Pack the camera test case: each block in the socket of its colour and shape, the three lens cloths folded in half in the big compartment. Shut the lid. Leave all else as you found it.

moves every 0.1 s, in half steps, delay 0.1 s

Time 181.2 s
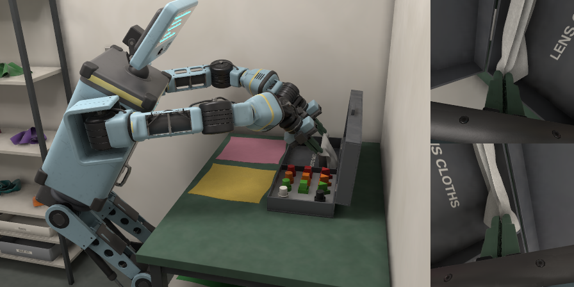C522 R585657612566575501574436478002e497602555 L598658656566575500426564522002e501604701

R476514509504500514500 L478514507505500512500
R478514507502500513500 L478516507502500513500
R478516507504500511500 L478516507502500513500
R479516506504500511500 L479516506504500511500e499492502
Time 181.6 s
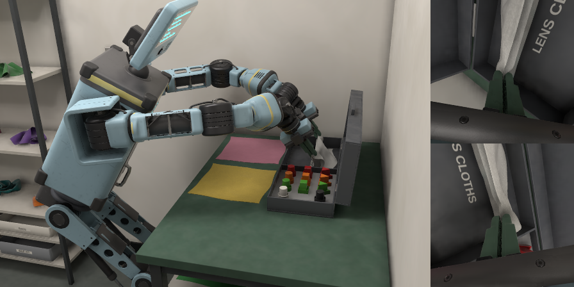C522 R580660613558581503579444477002e497603554 L593661657559581502421557523002e500604703

R479518506504500511500 L481518507504500511500
R479518506502500510500 L481518507504500511500
R482518505502500510500e502500504 L481518507504500511500
R482518505502502510500 L482518505502500510500
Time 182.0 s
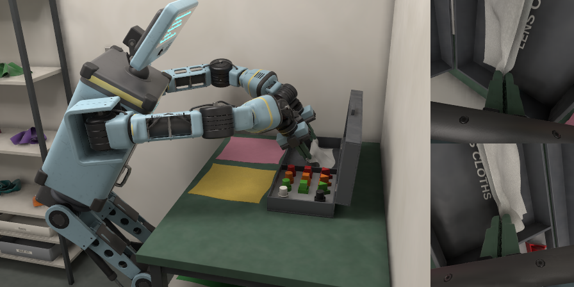C522 R575665615551586505584451476002e497604554 L588666659551586505416548525002e500603703

R483516507502502510500 L483518507502500510500
R483518507502500510500 L483518507502500510500
R485518505499500510500 L485518505501500508500
R486518504499502510500 L485518505501502508500
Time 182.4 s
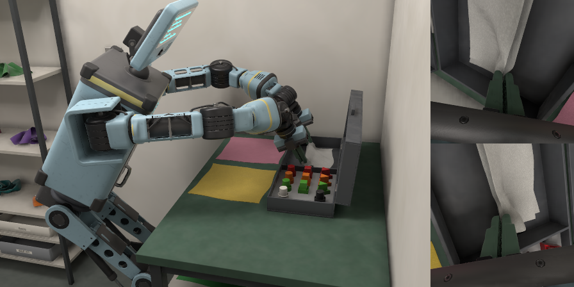C522 R571668616545589505587458475002e497606555 L584669660545589505413542525002e500605704

R485516505499502510500 L486518507499502510500
R486518504499502510500 L488518505499500510500
R487518502498502509500 L489516504499500510500
R490512502499502507500 L490512502499502507500
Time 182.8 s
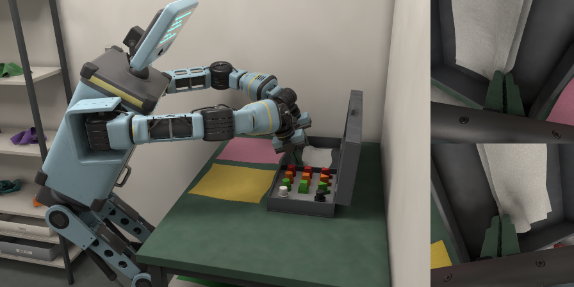C522 R569672617539592504589463474002e497607556 L582673661540592505411537526002e500606705

R493506502 L493508502499502504500
R496504502500500503500 L496504502500500503500
L499502502
hold
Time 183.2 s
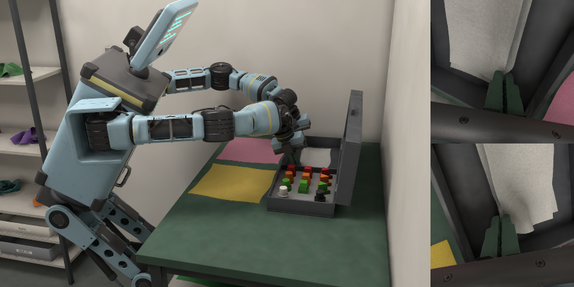C522 R567673617537593504590466473002e497609557 L580674661537593504410534526002e500607705

hold
hold
R500500500500500500510 L500500500500500500510
R500500500500500500509 L500500500500500500509
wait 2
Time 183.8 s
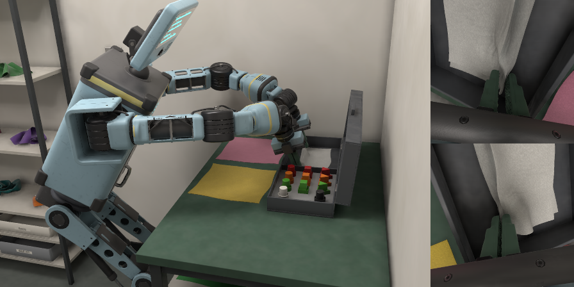C522 R567673617537593504590466473002e497609557 L580674662537593504410534526011e500607705

hold
hold
R500500500500500500511 L500500500500500500511
hold
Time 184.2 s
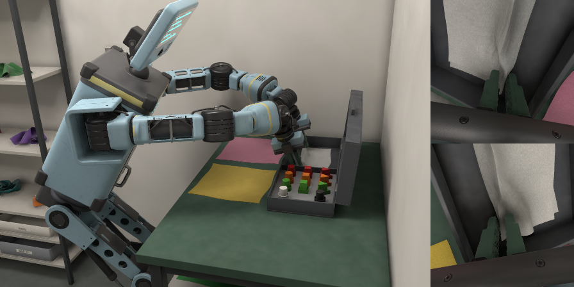C522 R567673617537593504590466473011e497609557 L580674662537593504410534526011e500607705

hold
hold
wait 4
R499496502 L497496500502500501500
R497490500502500501500 L496490502
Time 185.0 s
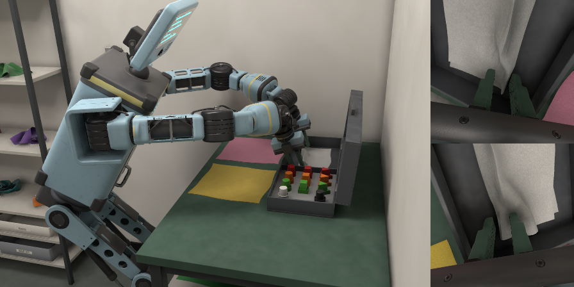C522 R567673617537593504590466473022e497608557 L580674662536593504410534526022e500607705

R493482502504498501500 L494484500504500501500
R490478502507498501500 L490480502507498501500
R490476502509498502500 L489476501507498501500
R489476501507498504500 L490474502507498501500
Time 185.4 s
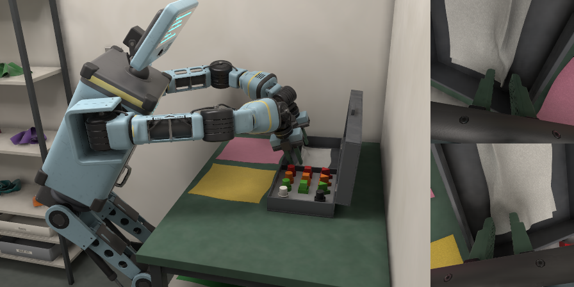C522 R566669618536593508591467473022e497607555 L579671662536593508409532527022e500605705

R487474502507498504500 L489474501507498504500
R489472498507498504503 L487472497509498505503e501474487
R488468492508498507500e497478479 L487466491508498507500
R488462487508498509503e497478479 L486462485508498509503
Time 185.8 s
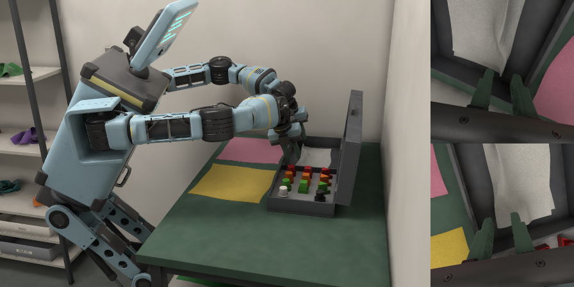C522 R563662617532594514592473473025e497603549 L576663661532594514408528528025e500599703

R486460482506498511500 L486460482506498511500
R483462474506500511500 L484462475505500512500
R475468465504500511500 L478468467505500512500
R466476454502502510500 L469476459504500511500
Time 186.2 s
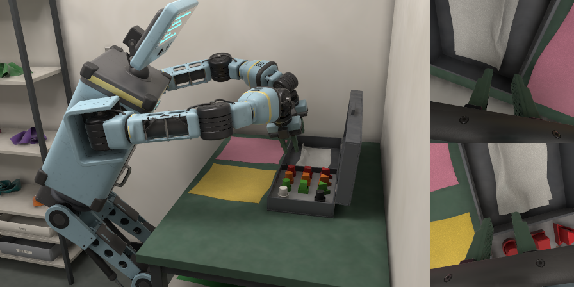C522 R560655613525595518594480472028e496601544 L573656657525595518406519528028e501596698

R460488446499502510500 L463488454499502510500
R454496441499502510503 L461496450498502509500
R451500441498502509500e480490437 L460500449496504507500
R449502439495504509500e476486439 L459502450496504507503e499494489
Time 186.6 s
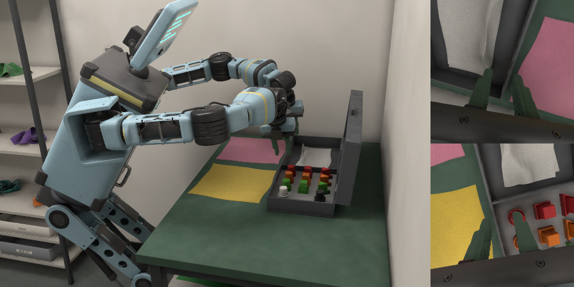C522 R550653601519597518595487471031e493599531 L565654647519597518405513529028e501594693

R445504444495504509500e475490441 L455504455495502509500e499490489
R444504448495502509500 L452504458495502509500e500496494
R440508453495502509500 L447508464495502509500
R435510459495502509505 L443512468493502508504
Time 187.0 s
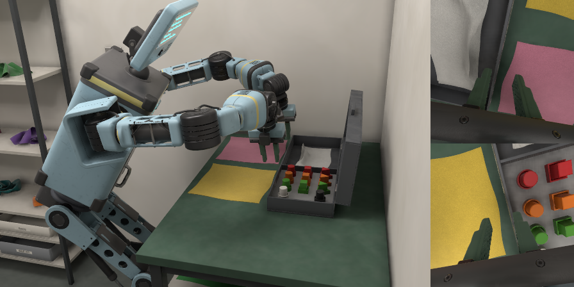C522 R537654588513598514595492469031e486597516 L553655636512598514405508531031e501593691

R433512465493500508500 L439512476493502508500
R430514470492500509507e477492466 L436514481493502508504
R429516475492502509500 L435516486493502508500
R428516479492502509503 L434518487492500506503
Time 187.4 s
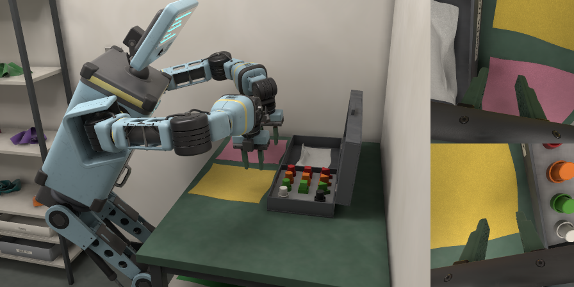C522 R524656581508599509595495468039e482596509 L541657632508599509405505532039e501594695

R428518482492500509500 L434518490492500506500e495502527
R432516483493500508500 L439516491493502508500
R439516484493502505500 L444514494493502508500
R448514486495502506503 L453514493495500506503
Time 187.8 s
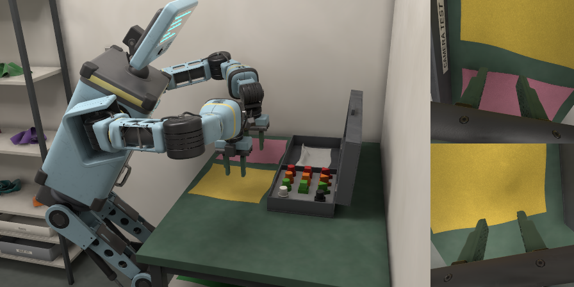C522 R508660577503600504595498468042e478596504 L526661630503600504406502533042e500595700

R458510490496500505500 L464510495496500505500
R467508492496500505500 L471508496496500505500
R478506494 L480506498
R489502498499500502500 L487504499
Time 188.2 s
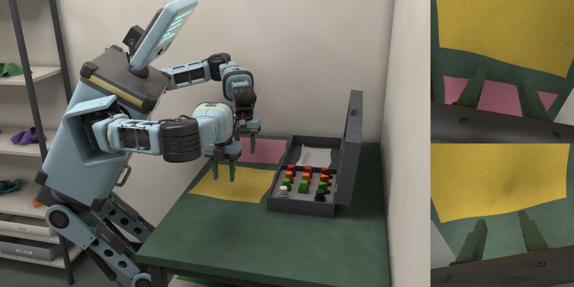C522 R500662575501600500594500467045e476597501 L519663629500600501405500532045e500597703

R496500499
hold
R500500500
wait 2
R500506503 L498506496
R502514507 L497512492
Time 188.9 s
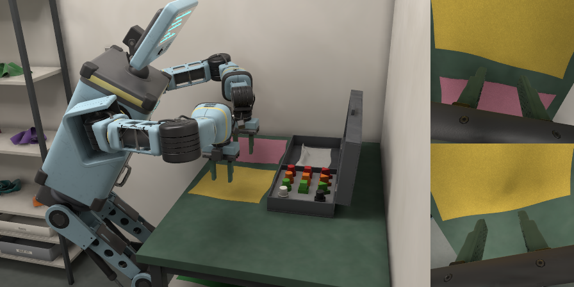C522 R499662575500600500594500467045e476598501 L518663629500600501405500532045e500597703

R504524511e512504516 L495522485
R505532515 L492530479498502499500e506510481
R507534514 L490534481e506512481
R505534512 L492532482e505514486
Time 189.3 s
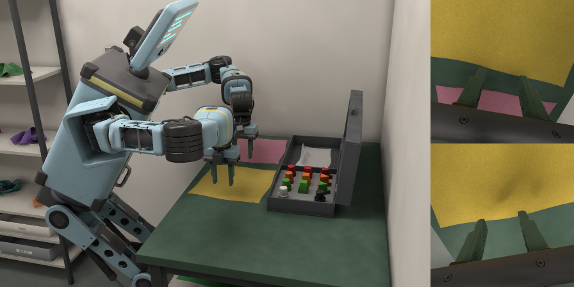C522 R500668577500600500594500467045e479600504 L516669626500600500406500533045e501600700

R502532507 L495532488e505518486
R502526504 L498528493e502512494
R500522503 L498524499
R500516500 L500516500
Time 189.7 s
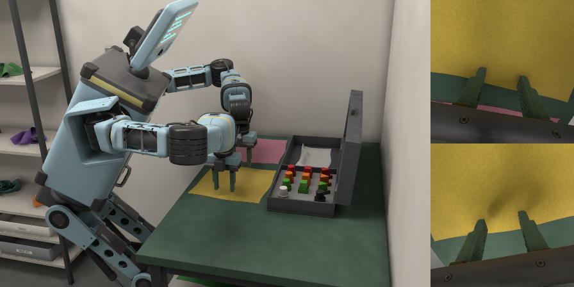C522 R500675579500600500594500467045e480603506 L515675624500600500406500533045e501603698

R500510500 L500512500
R500508500 L500510500
R500506500 L500506500
R500506500 L500506500
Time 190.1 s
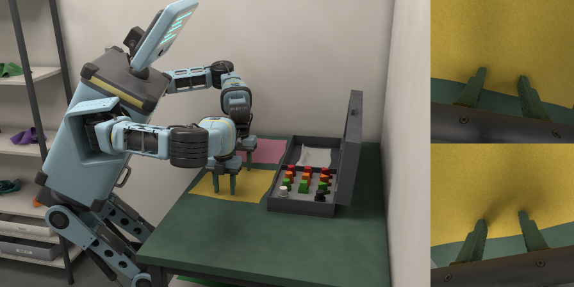C522 R500677579500600500594500467045e480604506 L515678624500600500406500533045e502604697

R500506500 L500506500
R500506500 L500506500
hold
hold
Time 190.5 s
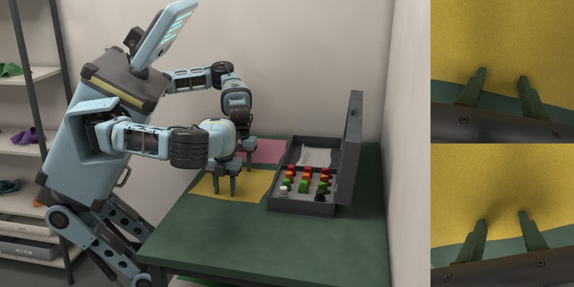C522 R500678579500600500594500467045e481605506 L515678624500600500406500533045e502605697

R500504500
R500504500500500500495 L500504500500500500495
hold
hold
hold
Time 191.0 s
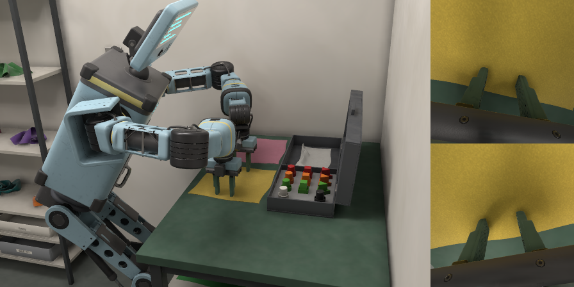C522 R500678579501600500594499467041e481605506 L515679624500600500406500533041e502605697

R500504500500500503497 L503504500500500500497
hold
R498504499500500500500
R497504500500500500497 L500504500500500500497
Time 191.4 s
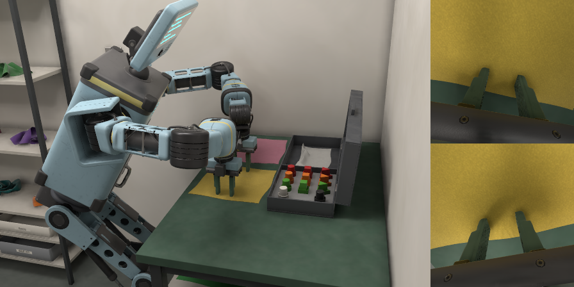C522 R501678579500600500594500467038e481605506 L515679624500600500406500533038e502605697

hold
R500504500
R500504500502500501496 L500504500498500499496
hold
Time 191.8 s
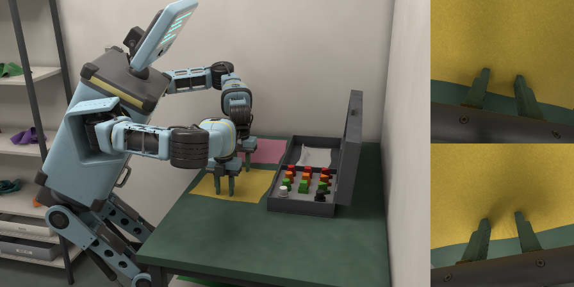C522 R500678579500600500594500467032e481605506 L515679624500600500406500533032e502605697

hold
R498504499500500500497 L503504500500500500497
hold
hold
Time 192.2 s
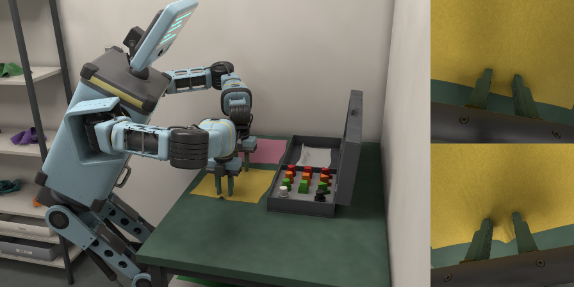C522 R500678579501600500594499467029e481605506 L515679624500600500406500533029e502605697

R500504500500500503497 L503504500501500498497
R500504500500500503497
R500504500500500500500 L502504501500500500500
hold
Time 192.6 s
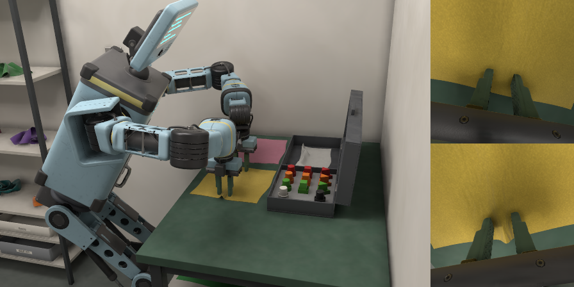C522 R501678579500600500594500467027e481605506 L515679624500600500406500533027e502605697

hold
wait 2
R498504499502500501494 L500504500500500500504
hold
hold
